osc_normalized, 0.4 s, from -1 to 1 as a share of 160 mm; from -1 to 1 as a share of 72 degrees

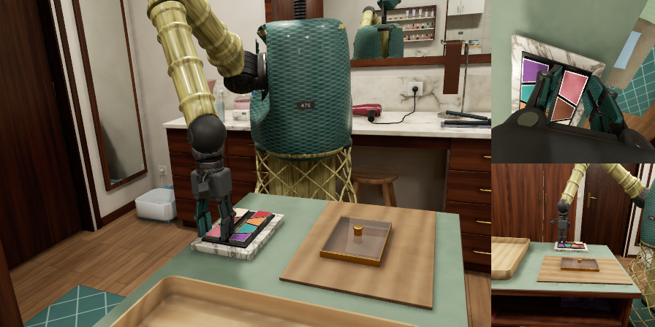R 701 -258 43, 0 0 -100, -36 -93 0, 49. Base. Camera 1571 -104 464, -95 -8 -29, -6 100 -7

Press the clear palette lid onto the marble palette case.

[-0.001, 0.016, 0.094, 0.000, -0.001, 0.007, 0.13, 0.000, 0.000, 0.000]
